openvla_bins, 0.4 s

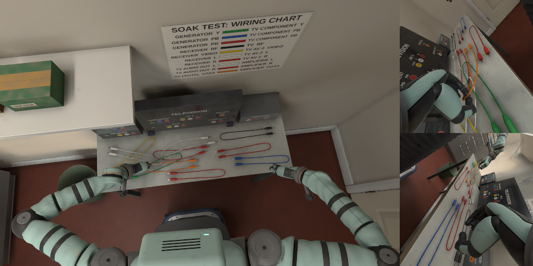R 331 144 1097, 7 -13 99, -98 -17 5, 8, tips 14 25 91, 15 54 92, 5 37 62. L -249 153 1168, -9 10 99, -90 42 -12, 0, tips 15 -29 90, 16 -42 91, 5 -36 57. Base. Camera 1218, 0 -28 -96

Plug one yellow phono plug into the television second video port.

128 128 128 128 128 128 26 128 128 128 128 128 128 128 128 128 120 110 75 129 131 139 1 128 127 128 128 130 128 128 128 128 128 128 128
